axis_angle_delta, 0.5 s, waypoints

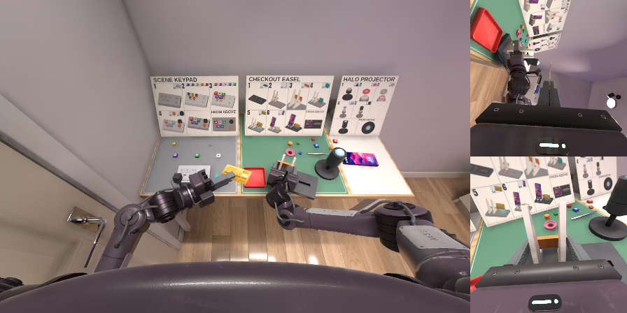R 564 -223 65, 86 -35 -38, -37 -93 0, 73. L 407 14 254, 50 -86 -9, 17 0 98, 0. Base. Head 0 54. Camera 127 0 753, 58 0 -81, 0 -100 0

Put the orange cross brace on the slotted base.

right position: -0.1 0.0 -1.6; gripper: 6.3
left gripper: 0.0
base: 0.0 0.0 0.0
